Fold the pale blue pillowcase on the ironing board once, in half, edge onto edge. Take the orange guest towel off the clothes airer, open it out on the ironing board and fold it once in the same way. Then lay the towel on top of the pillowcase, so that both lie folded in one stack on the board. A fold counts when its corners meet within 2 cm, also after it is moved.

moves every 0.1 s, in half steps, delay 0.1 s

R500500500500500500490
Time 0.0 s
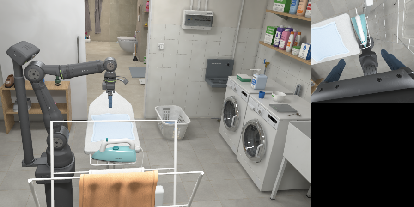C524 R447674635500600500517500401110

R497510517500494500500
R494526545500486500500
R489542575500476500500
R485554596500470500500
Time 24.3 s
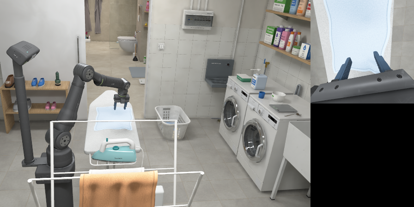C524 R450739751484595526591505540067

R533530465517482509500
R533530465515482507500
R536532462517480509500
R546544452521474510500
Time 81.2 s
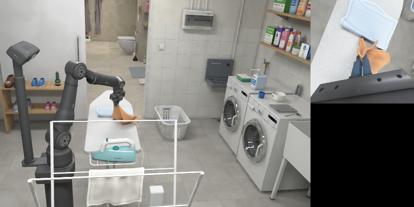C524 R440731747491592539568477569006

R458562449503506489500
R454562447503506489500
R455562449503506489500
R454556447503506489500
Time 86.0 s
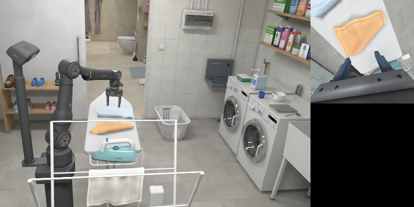C524 R443721721494599489597504476085

R580590542460550519500
R583594545460552519500
R583592545460550519500
R579590543462548518500
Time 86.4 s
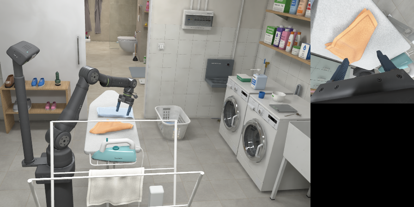C524 R460739730472591468581505442085

R560584533470538515500
R539576523482526510500
R520566512490514504500
R507552504
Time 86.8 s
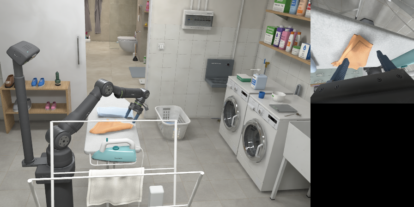C524 R469755735458582461567500426085

R501530501
hold
hold
hold
R500502500
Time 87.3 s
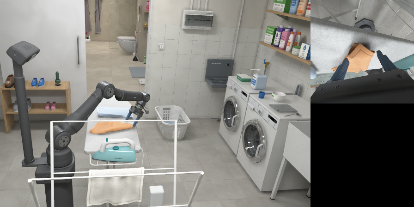C524 R469759736458582461567500426085

hold
R500504500
R499504499
R499504499
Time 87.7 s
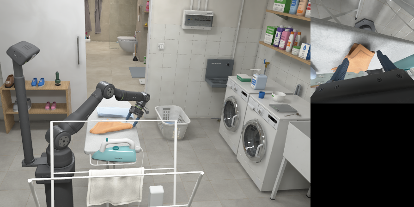C524 R469759735458582461567500426085

R500504500
hold
R500504500
hold
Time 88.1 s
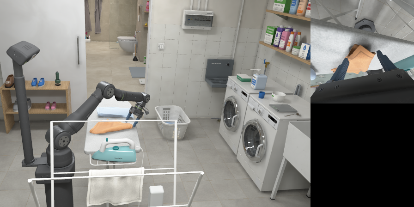C524 R469760735458582461567500426085

R500504500
R500504500
R500504500
R500504500
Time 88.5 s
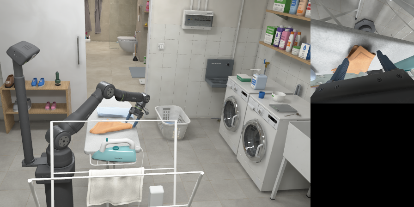C524 R469761735458582461567500426085

R500504500
R500504500
R500504500
hold
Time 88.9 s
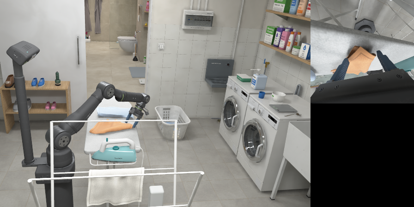C524 R469762735458582461567500426085

R500504500
hold
R500504500
hold
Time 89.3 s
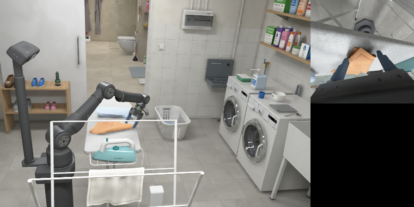C524 R469762735458582461567500426085

R500504500
hold
hold
hold
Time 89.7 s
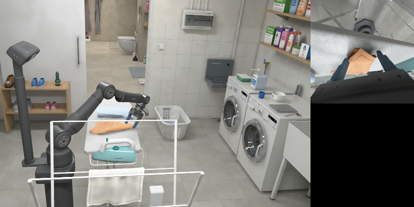C524 R469763735458582461567500426085

R500500500500500500460
R500500500500500500460
R500500500500500500460
hold
R500500500500500500460
R500500500500500500490
R500500500500500500490
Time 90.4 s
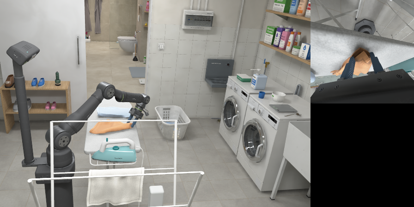C524 R469763735458582461567500426045

R500500500500500500490
R500500500500500500490
R500500500500500500490
R500500500500500500490
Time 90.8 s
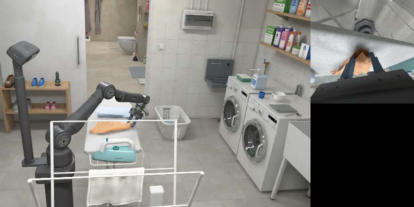C524 R469763735458582461567500426033

R500500500500500500490
R500500500500500500490
R500500500500500500490
R500500500500500500490
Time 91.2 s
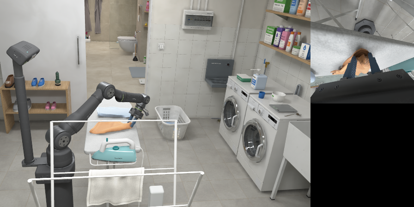C524 R469763735458582461567500426032

R500500500500500500490
R500500500500500500490
R500500500500500500490
R500500500500500500494
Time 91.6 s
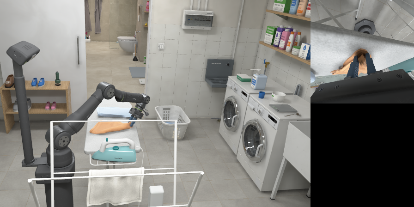C524 R469763735458582461568500426012

R500500500500500500494
R500500500500500500492
R500500500500500500495
hold
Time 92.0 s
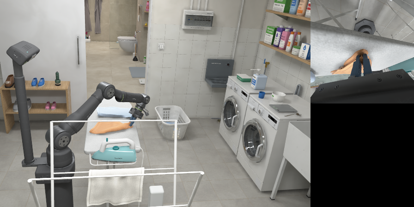C524 R469763735458582461568500426008

hold
hold
hold
hold
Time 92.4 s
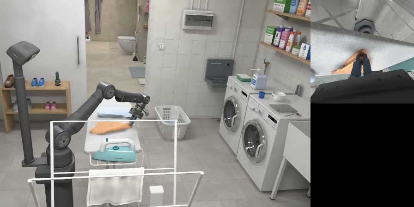C524 R469763735458582461567500426008

hold
R499472490
R500440477501498501500
R502416467506492500500
R503416460511482500500
R501420452521468502500
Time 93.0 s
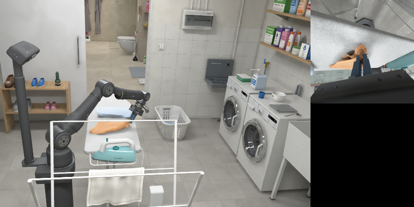C524 R469750731459583462570502429007

R501430446528456503500
R502442445533448502500
R503456449534448503500
R502468451534448503500
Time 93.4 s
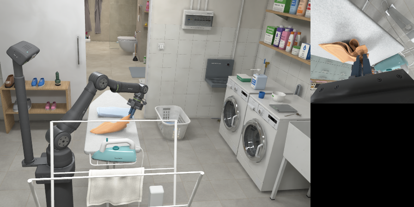C524 R470737720469590469588515455007

R502474448535446502500
R502480451535448502500
R502484451534448503500
R501490449534446503500
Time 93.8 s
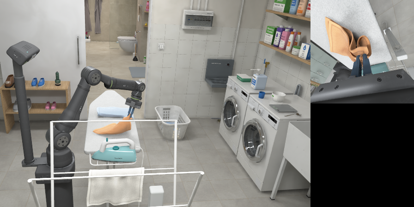C524 R470732710477596482597523495006

R501496449535446502500
R502502448535446502500
R502508451535448502500
R502514451534448503500
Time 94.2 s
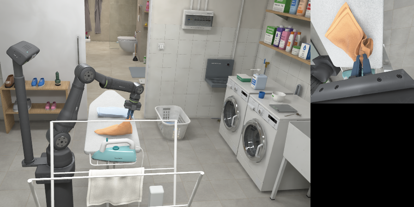C524 R470732699479598498591520536006

R501522449533448502500
R502534445534446500500
R501548443534448500500
R502564448527458502500
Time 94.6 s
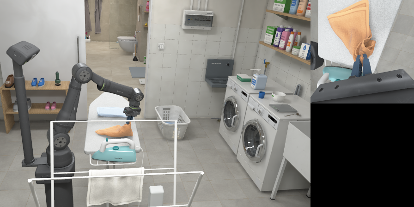C524 R471737688476596514571508570006

R501576452518470502500
R500574463
R500558475
R502534487
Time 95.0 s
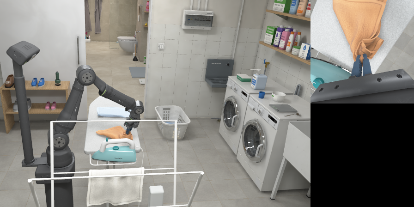C524 R471752680472594520558500581006

hold
R500502500
hold
R500502500500498500540
R500500500500498500540
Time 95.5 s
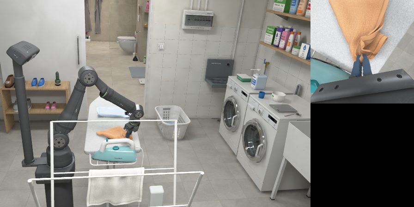C524 R471755678472594520558500581006

R500500500500500500540
R500500500500500500540
R500502500500500500540
R500502500500500500527
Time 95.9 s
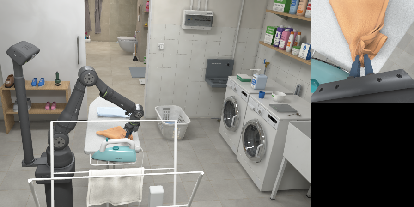C524 R471755678472594520558500581034

hold
hold
hold
hold
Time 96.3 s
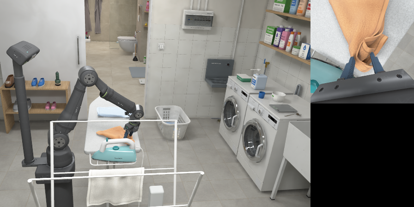C524 R471755678472594520558500581050

hold
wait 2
R501470499
R503440500
R493416510497510497500
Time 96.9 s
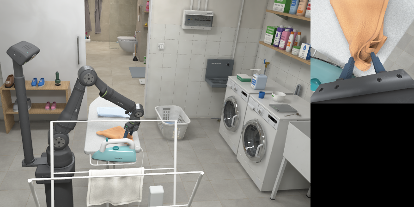C524 R471749678472594520558500581050

R480416525492522497500
R468432536492528497500
R467456543492530497500
R464472541490530496500
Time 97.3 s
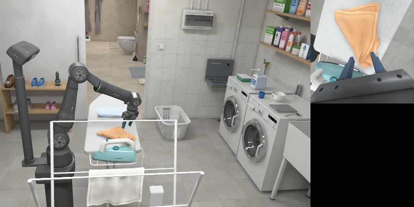C524 R466735685478596519572503569050

R464474541490530496500
R464474541492530497500
R464472543492530497500
R466474539490528496500
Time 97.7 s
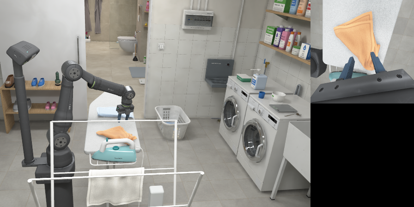C524 R459730693485598516585505552050

R464474541492530494500
R464474541492530494500
R466474539492530497500
R464472541492530497500
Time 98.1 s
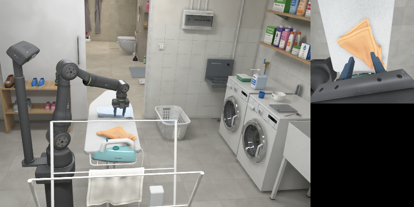C524 R451724702491599512594504533050

R463472542490530496500
R453466552489538494500
R444460560486544494500
R447462557486542494500
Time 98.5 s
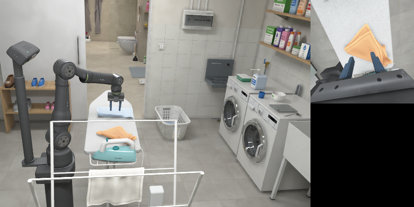C524 R442717712498600505600502507050

R460472545490534496500
R477484525496520499500
hold
hold
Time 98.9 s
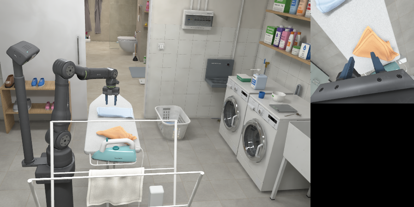C524 R436713718500600500600500491050

R500500500500500500500
hold
hold
R516528499486506503532
R531560498470514507500
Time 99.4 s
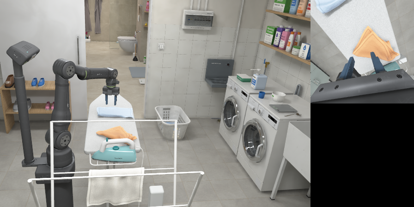C524 R436713718500600500600500491050

R548594498457520511500
R554606495450522512500
R561616496445524512500
R558614496445524512500
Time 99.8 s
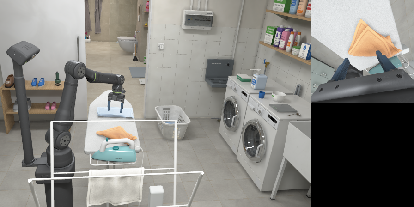C524 R446732717490595469597502476082

R545602498459518509500
R528586500473512507500
R513566499487506501500
R503554500
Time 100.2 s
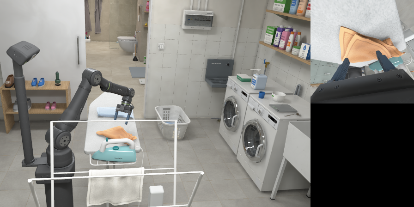C524 R454752717479582447593501464082

R499530499
hold
hold
hold
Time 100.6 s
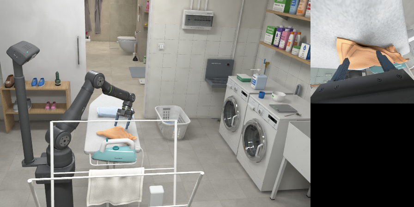C524 R455758717479582447593500464082

R500500500
R500502500
R500504500
hold
R500504500
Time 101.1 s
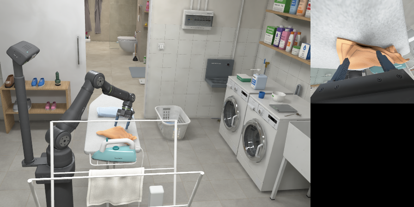C524 R455758717479582447593500464082

hold
R500504500
hold
R500504500
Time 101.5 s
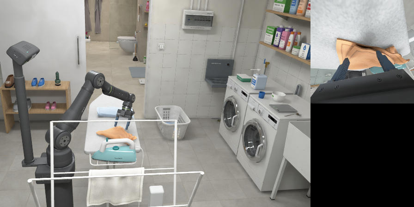C524 R454759717479582447593500464082

R501504501
R501504501
R500504500
hold
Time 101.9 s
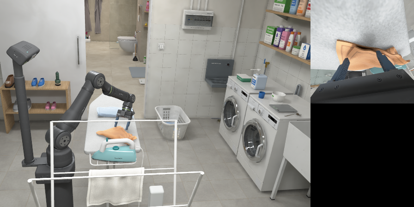C524 R455760717479582447593500464082

R500504500
R500504500
R500504500
R500504500
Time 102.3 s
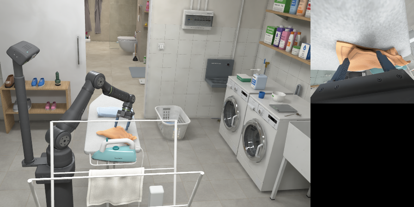C524 R455761717479582447593500464082

hold
R500504500
hold
R500504500
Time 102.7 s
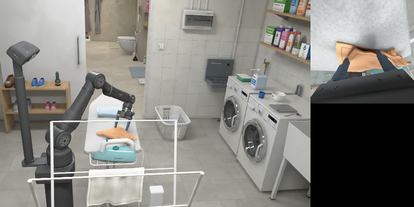C524 R455761717479582447593500464082

R500504500
hold
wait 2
R500500500500500500460
R500500500500500500460
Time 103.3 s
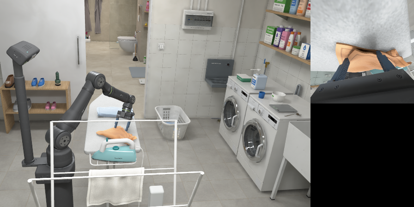C524 R455762717479582447593500464082

R500500500500500500460
R500500500500500500460
R500500500500500500490
R500500500500500500490
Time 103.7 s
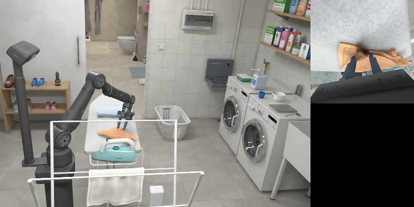C524 R455762717479582447593500464039

R500500500500500500490
R500500500500500500490
R500500500500500500490
R500500500500500500490
